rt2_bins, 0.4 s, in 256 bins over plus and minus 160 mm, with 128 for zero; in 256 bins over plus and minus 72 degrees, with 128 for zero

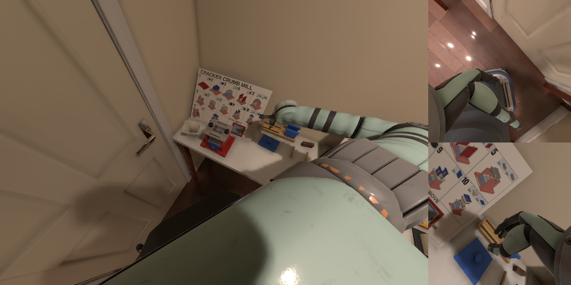R 323 -511 1005, 0 1 -100, 63 -77 -1, 22, tips 13 22 104, 18 57 105, 4 57 105. L 160 204 618, 53 -68 -51, 27 -43 86, 81, tips 13 10 103, 18 -89 104, 3 -90 105. Base. Head -29 57. Camera 52 -35 1562, 47 -26 -84, -48 -88 0

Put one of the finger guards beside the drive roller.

0 102 59 115 128 128 121 184 128 128 128 128 128 128 128 128 128 128 128 128 128 128 128 0 128 128 128 128 128 128 128 128 128 128 128 128 128 128
